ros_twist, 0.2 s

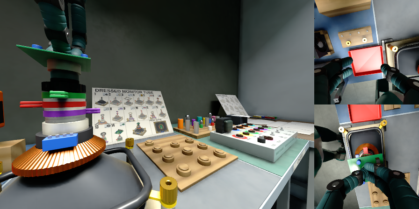R 339 95 265, 0 0 -100, 95 31 0, 0, tips 0 -4 145, 12 4 146, -12 4 146. L 346 333 228, 0 0 -100, 17 -99 0, 53, tips 0 36 145, 12 -34 146, -12 -35 147. Base. Head -7 2. Camera 183 -11 197, 99 -12 -4, -12 -99 0

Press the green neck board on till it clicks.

right_twist: {linear: {x: 0.000, y: -0.005, z: 0.028}, angular: {x: -0.04, y: 0.00, z: 0.00}}
right_gripper: {position: 0.001}
right_thumb: {thumb_x: 0.000, thumb_y: 0.000, thumb_z: 0.000}
right_index: {index_x: 0.000, index_y: 0.000, index_z: 0.000}
right_middle: {middle_x: 0.000, middle_y: 0.000, middle_z: 0.000}
left_twist: {linear: {x: 0.000, y: 0.000, z: 0.000}, angular: {x: 0.00, y: 0.00, z: 0.00}}
left_gripper: {position: 0.054}
left_thumb: {thumb_x: 0.000, thumb_y: 0.000, thumb_z: 0.000}
left_index: {index_x: 0.000, index_y: 0.000, index_z: 0.000}
left_middle: {middle_x: 0.000, middle_y: 0.000, middle_z: 0.000}
cmd_vel: {linear: {x: 0.000, y: 0.000}, angular: {z: 0.00}}
head: {pan: 0.00, tilt: 0.00}
